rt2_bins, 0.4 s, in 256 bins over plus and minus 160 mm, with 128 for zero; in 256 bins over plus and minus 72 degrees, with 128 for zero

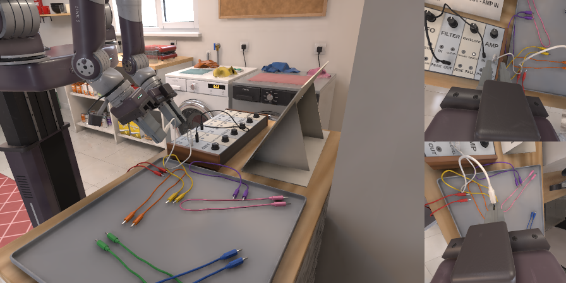R 413 -221 1013, 54 15 -83, 81 -37 46, 2. L 414 -45 986, 62 -21 -76, -32 -95 0, 18. Base. Camera 655 -825 1286, -16 89 -42, 99 16 -3

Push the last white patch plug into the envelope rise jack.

0 108 177 136 179 114 125 255 101 136 162 128 129 117 175 128 128 128
